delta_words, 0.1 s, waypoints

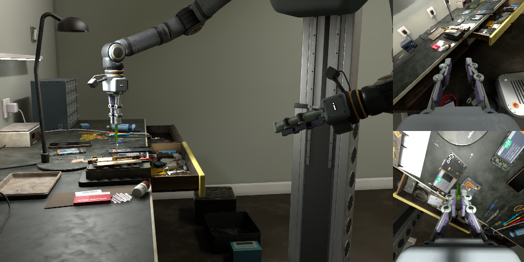R -281 193 1334, 0 100 0, -73 0 68, 9. L 203 143 864, -83 37 42, 54 31 78, 32. Camera 1081, 0 17 99, 100 0 0

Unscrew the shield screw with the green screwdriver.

R down 8 near 6 ccw 1 close 9 L up 1 tipaway 0
